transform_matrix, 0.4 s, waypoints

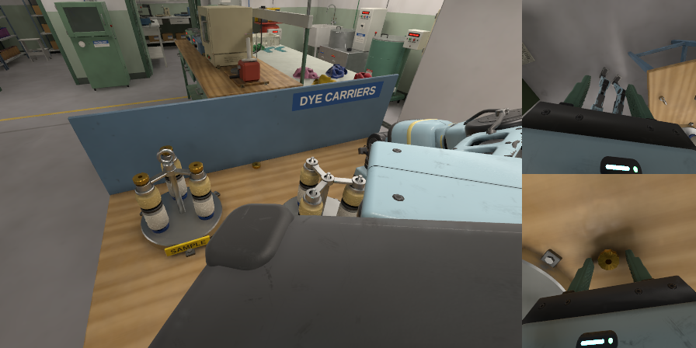R 37 -769 20, 1 0 -100, -69 -72 -1, 58. L 398 253 317, 0 1 -100, 31 -95 -1, 64. Base. Head -66 38. Camera 124 -79 577, 32 -72 -61, -91 -41 0
right matrix: 0.722 -0.692 0.007 0.037 -0.692 -0.722 0.003 -0.769 0.003 -0.007 -1.000 0.020; gripper: 0.058
left matrix: 0.951 0.308 0.002 0.398 0.308 -0.951 0.006 0.253 0.004 -0.005 -1.000 0.317; gripper: 0.064
base: 0.000 0.000 0.000
head: -1.149 0.660

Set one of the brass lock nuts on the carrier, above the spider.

right matrix: 0.722 -0.692 0.006 0.037 -0.692 -0.722 0.001 -0.769 0.004 -0.005 -1.000 0.016; gripper: 0.018
left matrix: 0.951 0.308 0.002 0.398 0.308 -0.951 0.006 0.253 0.004 -0.006 -1.000 0.317
